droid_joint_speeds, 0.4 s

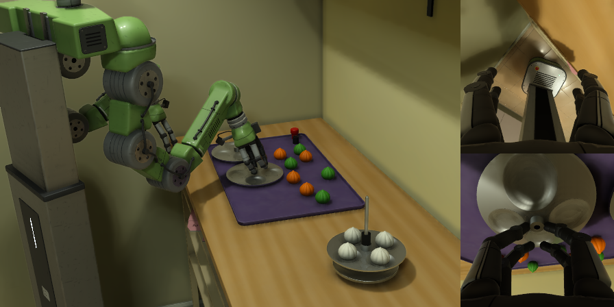R joints -14 -13 47 92 101 147 79, 493 -178 889, 27 -26 -93, 70 72 0, 19, tips 19 -18 146, 18 18 146, -18 12 144, -18 -12 144. L joints -1 -60 92 84 111 158 -140, 344 194 901, 0 0 -100, 31 -95 0, 126, tips 18 74 147, 18 -74 147, -18 -74 147, -18 74 147. Torso joints 671. Base. Camera -632 -1531 1663, 55 74 -38, 78 -62 -6

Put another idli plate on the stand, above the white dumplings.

[0.04, -0.11, 0.43, -0.17, -0.27, 0.31, -0.35, 0.97, 0.000, 0.003, -0.001, 0.000, -0.002, 0.001, 0.000, -0.003, 0.001, 0.000, 0.000, 0.000, 0.00, 0.00, 0.00, 0.00, 0.00, 0.00, 0.00, 0.00, 0.000, 0.000, 0.000, 0.000, 0.000, 0.000, 0.000, 0.000, 0.000, 0.000, 0.000, 0.000, 0.000, 0.000, 0.000, 0.000]
